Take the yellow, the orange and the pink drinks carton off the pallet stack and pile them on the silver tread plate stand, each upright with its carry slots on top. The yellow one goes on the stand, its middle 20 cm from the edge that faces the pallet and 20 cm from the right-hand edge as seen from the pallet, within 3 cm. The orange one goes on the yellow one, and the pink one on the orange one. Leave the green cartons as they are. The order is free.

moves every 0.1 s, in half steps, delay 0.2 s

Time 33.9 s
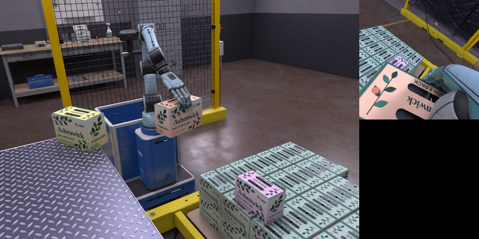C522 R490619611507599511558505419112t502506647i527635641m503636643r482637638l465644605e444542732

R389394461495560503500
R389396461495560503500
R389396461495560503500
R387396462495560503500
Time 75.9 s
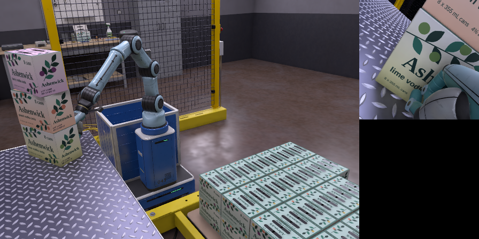C522 R365654557488597481450477416000t541577622i524550576m507548576r488545570l474544565e426555683

hold
R501498493
R508496503
R521492526509498496500
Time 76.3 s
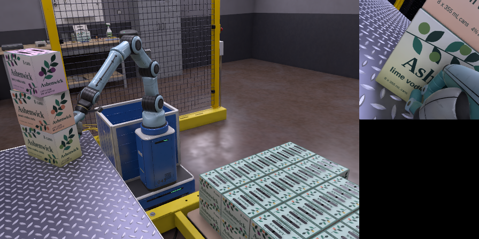C522 R365654557488597480450477416000t541577622i524550576m507548576r488545570l474544565e425556683

R533484546
R547468571510498493500m500505506
R558458592512500492500m500499498
R559440598514500491500m500495494
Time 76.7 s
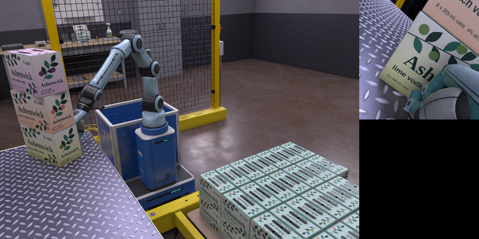C522 R369652563490598483450480415000t541577622i524550576m506555585r488545570l474544565e428552688

R559426598515500491500m500494493
R555414594515500491500m500496495
R552406588514500491500m500498496
R547404577513500494500
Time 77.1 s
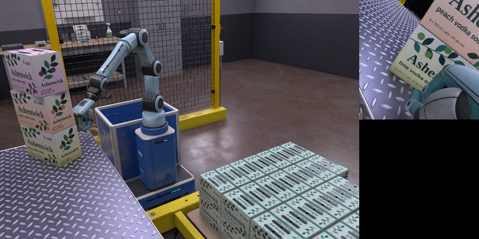C522 R378641579494599490450488414000t541577622i524550576m507549579r488545570l474544565e436546704

R540410567511498495500m500499498
R530428550
R521448535
R511470519
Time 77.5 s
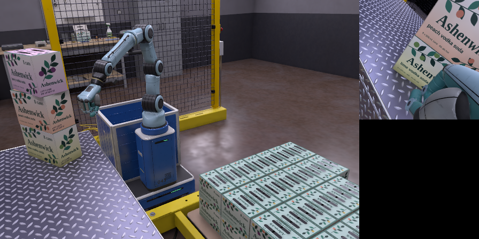C522 R385629589496600494450493414000t541577622i524550576m507548576r488545570l474544565e441543714

hold
R502494504
hold
hold
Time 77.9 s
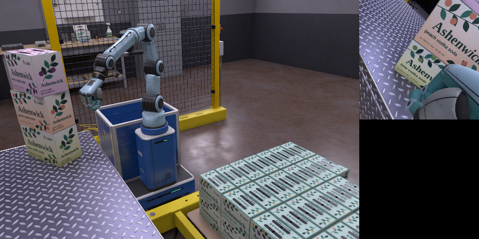C522 R387624592497600496450495414000t541577622i524550576m507548576r488545570l474544565e443542720

hold
Rt500499502i500497504m500500501
Rt498486512i499492528m500497513r500498505l500500501
Rt493459527i501513562m499512548r499499533l502494513
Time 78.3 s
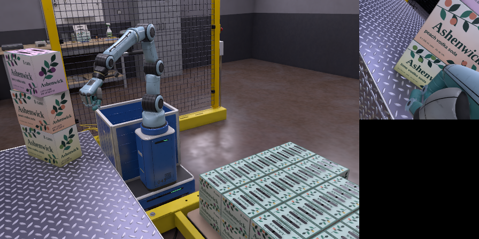C522 R387624592497600496450495414000t541577622i524549576m507548576r488545570l474544565e443542720

Rt484428525i502558570m499549568r496531568l500507548
Rt485432513i504574548m498575556r497569568l495546563
Rt484449500i500559513m499565526r497582540l492583542
Rt489476496i498526498l495567513
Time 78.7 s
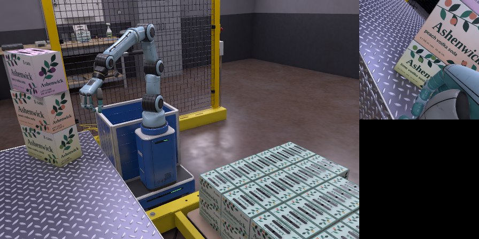C522 R387624592497600496450495413061t529512651i526594652m505588645r486569636l473549613e443542720

Rt492489498i498513497m500513500l495538493
Rt497496499m500505500r500506499l499512494
Rl499508496
hold
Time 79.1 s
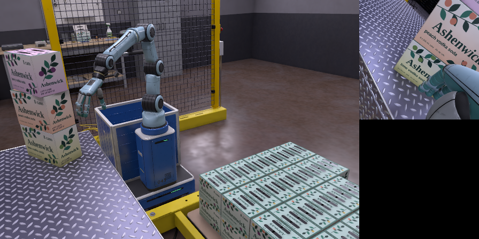C522 R387624592497600496450495414114t518488647i525622649m505623649r485624645l468617626e443542720

hold
hold
hold
hold
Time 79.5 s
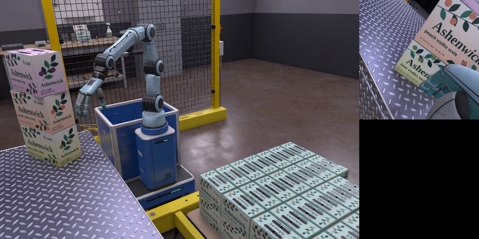C522 R387624592497600496450495414114t518487647i525624648m505625649r485626645l467623622e443542720

hold
hold
hold
hold
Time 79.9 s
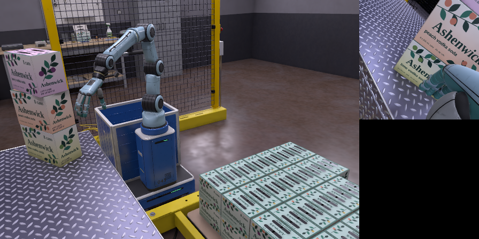C522 R387624592497600496450495414114t518487647i525624648m505625649r485626645l467623622e443542720

hold
hold
hold
hold
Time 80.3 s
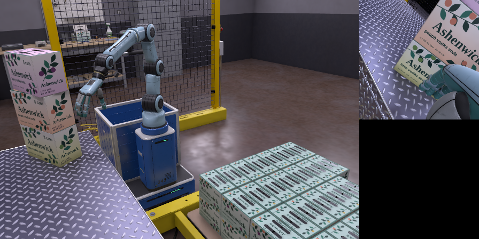C522 R387624592497600496450495414114t518487647i525624648m505625649r485626645l467623622e443542720

done
